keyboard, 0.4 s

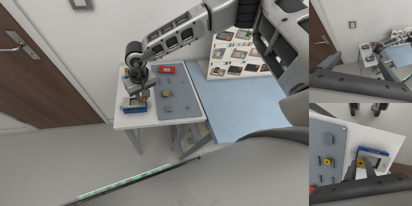R -53 403 297, 0 100 0, -85 0 -53, 25. L -311 -80 61, 17 58 80, 95 10 -28, 110. Base. Head -17 56. Camera 1329, 0 83 56, 100 0 0

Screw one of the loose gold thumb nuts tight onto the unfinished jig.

R> e48 x25
